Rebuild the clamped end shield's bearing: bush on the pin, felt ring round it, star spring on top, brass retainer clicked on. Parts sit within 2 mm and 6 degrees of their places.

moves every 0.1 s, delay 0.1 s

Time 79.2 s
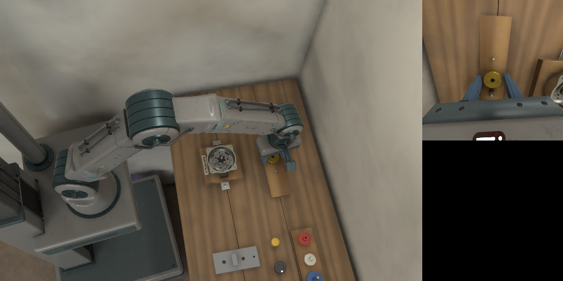C567 R542797363500600500405500469046e468695343

hold
R500500500500500500460
R500500500500500500460
R500500500500500500460
hold
R500500500500500500463
hold
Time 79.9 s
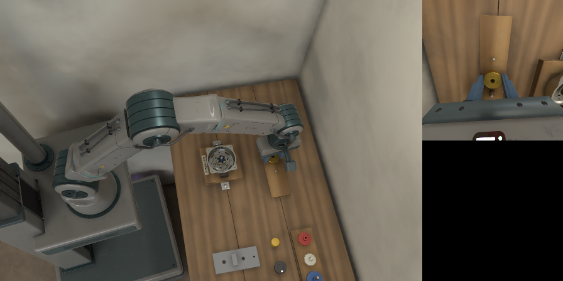C567 R542797363500600500405500469036e468695343

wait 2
R500495500
R499489500
R493478500
R485471499
R472470497
R460475495
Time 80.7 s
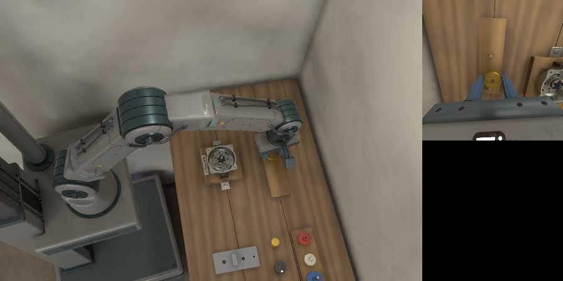C567 R539790363500600500405500469036e463691343

R452482494
R448488494
R449495494
R452501495501500501500
R463506497
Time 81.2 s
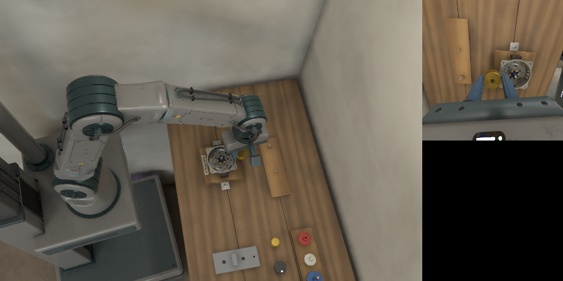C567 R516781360501600500405501469036e441680342

R475510498
R488513498
R496514499
R500510500
hold
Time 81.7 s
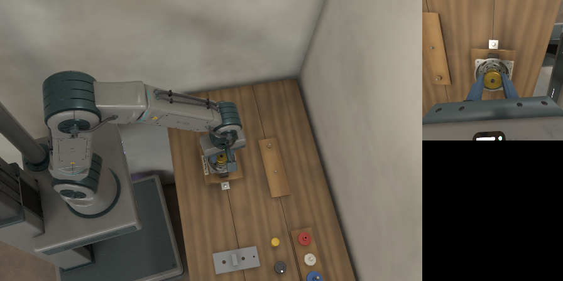C567 R504787359500600500405500469036e434678342

hold
hold
hold
R500501500
R500502500
R500504500
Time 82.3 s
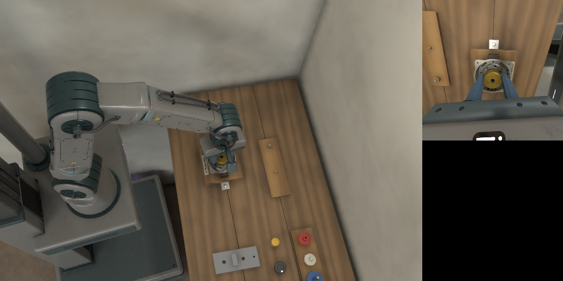C567 R504788359500600500405500469036e434678342

R500505500
R500506500
R500506500
R500506500
R500506500
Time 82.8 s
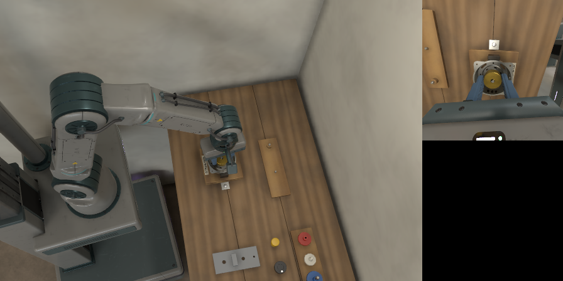C567 R504790359500600500405500469036e436679342

R500506500
R500506500
R500506500
R500508500
R500510500
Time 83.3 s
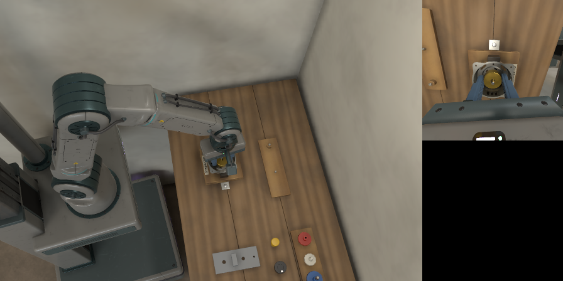C567 R504792359500600500405500469036e437679342

hold
R500510500
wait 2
R500505500
R500500500
R500499500
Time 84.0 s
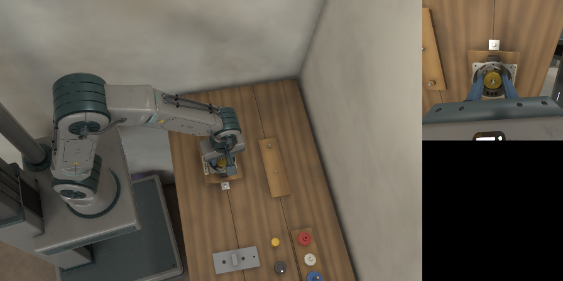C567 R504793359500600501405500469036e438679342

R500498500
hold
hold
R500500500
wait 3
R500500500500500500510
R500500500500500500509
hold
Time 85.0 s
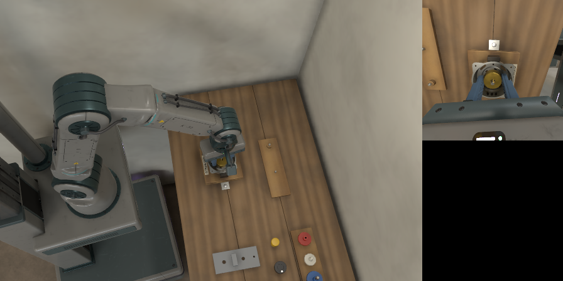C567 R504793359500600501405500469044e437679342

hold
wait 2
R500493500
R500485500
R500473500
R500466499500500500540
